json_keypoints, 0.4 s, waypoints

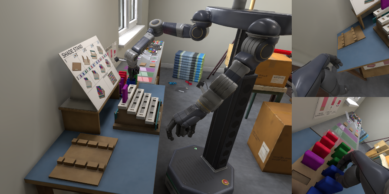R 446 -425 101, -1 -1 -100, -45 -89 2, 11, tips 16 34 123, 23 61 124, 6 60 123, -10 40 64, -21 39 58. L 502 329 182, 0 0 -100, -98 21 0, 58, tips 15 -10 124, 24 -84 126, 7 -83 126, -10 -40 66, -21 -39 60. Base. Camera 860 795 644, -35 -81 -47, -92 38 5
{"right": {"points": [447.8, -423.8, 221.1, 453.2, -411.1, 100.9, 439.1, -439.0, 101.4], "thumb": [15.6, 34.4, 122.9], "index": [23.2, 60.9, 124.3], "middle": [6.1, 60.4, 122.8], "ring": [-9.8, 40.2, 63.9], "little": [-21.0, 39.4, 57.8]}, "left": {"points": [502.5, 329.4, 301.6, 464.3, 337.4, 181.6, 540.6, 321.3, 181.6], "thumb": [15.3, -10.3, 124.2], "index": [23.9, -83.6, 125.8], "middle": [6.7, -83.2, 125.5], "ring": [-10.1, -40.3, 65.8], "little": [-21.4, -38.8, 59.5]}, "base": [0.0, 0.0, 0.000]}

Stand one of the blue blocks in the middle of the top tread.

{"right": {"points": [447.8, -425.4, 233.4, 451.6, -416.2, 113.4, 442.6, -434.0, 113.4], "thumb": [19.9, 70.7, 104.5], "index": [20.6, 42.5, 117.4], "middle": [5.4, 43.1, 116.3], "ring": [-9.7, 40.1, 59.3], "little": [-20.8, 39.4, 54.3]}, "left": {"points": [503.4, 328.2, 301.7, 465.0, 336.3, 181.7, 541.6, 320.2, 181.7], "thumb": [15.2, -10.6, 124.2], "index": [23.9, -83.8, 125.8], "middle": [6.6, -82.8, 125.5], "ring": [-10.2, -40.4, 66.0], "little": [-20.8, -38.5, 59.7]}, "base": [0.0, 0.2, 0.000]}
